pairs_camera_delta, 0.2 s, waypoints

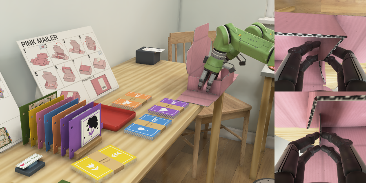R 369 -127 1639, -64 54 54, -47 29 -84, 0, tips 18 -7 146, 18 8 146, -18 8 146, -18 -7 146. L 298 -18 1471, -26 86 45, -46 30 -84, 0, tips 17 7 144, 18 -6 144, -18 -5 142, -18 8 142. Base. Camera 1278, 2 -94 -34

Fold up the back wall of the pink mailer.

R: position x=-1 y=+0 z=+1 rotation rx=-0.2 ry=+0.2 rz=-0.6 grip=+13 thumb thumb_x=+0 thumb_y=-8 thumb_z=+0 index index_x=+0 index_y=+7 index_z=+0 middle middle_x=+0 middle_y=+9 middle_z=+1 ring ring_x=+0 ring_y=-10 ring_z=+1 | L: position x=+4 y=+17 z=+1 rotation rx=-1.1 ry=+0.7 rz=-1.3 thumb thumb_x=+1 thumb_y=-16 thumb_z=-9 index index_x=+0 index_y=+24 index_z=-14 middle middle_x=+0 middle_y=+24 middle_z=-13 ring ring_x=+0 ring_y=-24 ring_z=-12 | base forward=+0 left=+0 turn_left=+0.0
